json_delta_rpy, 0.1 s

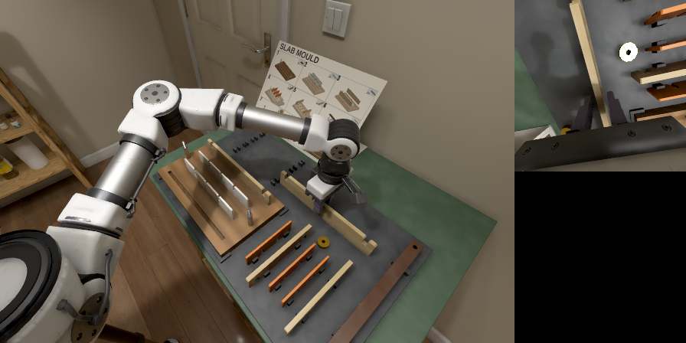R 758 -59 58, 0 1 -100, -100 0 0, 26. Base. Camera 412 -240 596, 40 53 -74, 77 -64 -4

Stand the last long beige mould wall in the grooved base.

{"arm": {"grip": 0.00}}
